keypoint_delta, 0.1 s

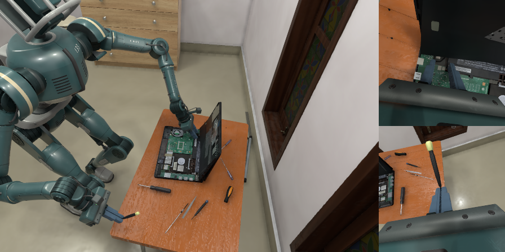R -195 859 396, 70 71 -9, -12 0 -99, 1. L 85 1039 967, 50 87 -5, -9 0 -100, 31. Base. Camera 1069, 4 71 70, 100 -5 0

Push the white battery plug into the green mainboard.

R500500500499500495501500504 L500502500 B500500500
